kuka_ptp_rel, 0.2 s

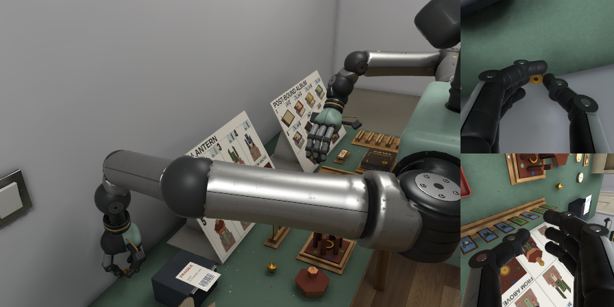R joints 93 86 -89 127 -59 34 53, 400 -230 196, 1 71 -71, 0 71 71, 18, tips 0 -18 145, 23 16 147, 0 17 146, -23 16 146. L joints 100 28 -123 60 -61 21 14, 701 293 61, 12 -6 -99, 37 93 -1, 16, tips 0 16 149, 23 2 139, 0 -18 149, -23 -22 147. Torso joints 709. Base. Camera 55 793 785, 47 -74 -47, -86 -52 -5

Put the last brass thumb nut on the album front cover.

R: PTP_REL {A1 -0.04, A2 -0.04, A3 -0.04, A4 -0.09, A5 0.01, A6 0.00, A7 -0.07}
L: PTP_REL {A1 4.53, A2 0.83, A3 -0.06, A4 3.59, A5 -4.39, A6 1.04, A7 1.03}
L: GRIP(14.2)
